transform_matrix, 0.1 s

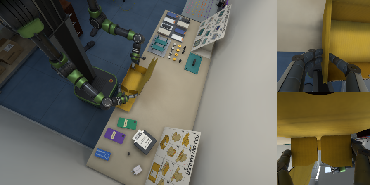R 516 -118 905, 1 90 -44, -100 1 1, 126, tips 0 -91 136, 12 73 147, -12 75 145. L 484 95 898, 14 -16 -98, -1 -99 16, 9, tips 0 18 144, 12 -9 144, -12 -8 144. Base. Camera 680 -490 1887, -7 36 -93, 92 39 8
right matrix: -0.010 -1.000 0.009 0.516 -0.436 0.012 0.900 -0.118 -0.900 0.005 -0.436 0.905; gripper: 0.126; thumb: 0.000 -0.091 0.136; index: 0.012 0.073 0.147; middle: -0.012 0.075 0.145
left matrix: 0.990 -0.012 0.140 0.484 0.010 -0.987 -0.159 0.095 0.140 0.159 -0.977 0.898; gripper: 0.009; thumb: 0.000 0.018 0.144; index: 0.012 -0.009 0.144; middle: -0.012 -0.008 0.144
base: 0.000 0.000 0.000

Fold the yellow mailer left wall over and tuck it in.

right matrix: -0.010 -1.000 0.007 0.516 -0.436 0.011 0.900 -0.118 -0.900 0.006 -0.436 0.905; thumb: 0.000 -0.089 0.137; middle: -0.012 0.075 0.146
left matrix: 0.990 -0.004 0.142 0.485 0.004 -0.998 -0.058 0.094 0.142 0.058 -0.988 0.898; gripper: 0.000; thumb: 0.000 -0.009 0.130; index: 0.012 0.006 0.138; middle: -0.012 0.007 0.138
